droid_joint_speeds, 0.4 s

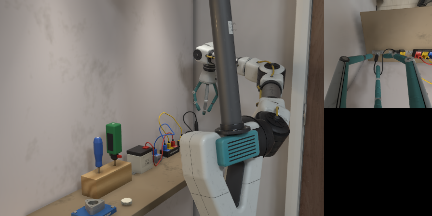R joints 131 57 -113 66 98 -88 -69, 697 -589 160, 22 -6 -97, 26 97 0, 39, tips 0 -26 200, 22 13 200, -22 13 199. Torso joints 229. Base. Camera -611 755 590, 75 -62 -22, -64 -77 -2

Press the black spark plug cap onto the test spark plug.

[0.15, 0.31, 0.06, 0.38, -0.11, -0.17, 0.08, 0.78, 0.000, 0.000, 0.000, 0.000, 0.000, 0.000, 0.000, 0.000, 0.000, 0.000, 0.000, 0.000, 0.000]
